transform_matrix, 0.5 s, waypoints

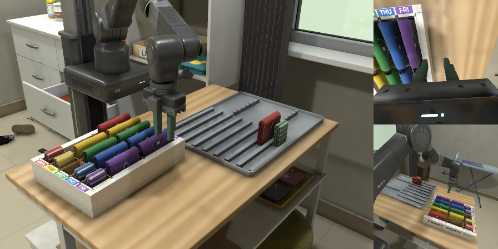R 673 -306 150, 0 -1 -100, 100 5 0, 34. Base. Camera 1324 -944 638, -59 66 -45, 74 67 1
matrix: -0.050 0.999 0.000 0.673 0.999 0.050 -0.007 -0.306 -0.007 0.000 -1.000 0.150; gripper: 0.034
base: 0.000 0.000 0.000

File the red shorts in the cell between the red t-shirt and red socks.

matrix: -0.026 1.000 0.002 0.722 1.000 0.026 0.003 -0.119 0.002 0.002 -1.000 0.150
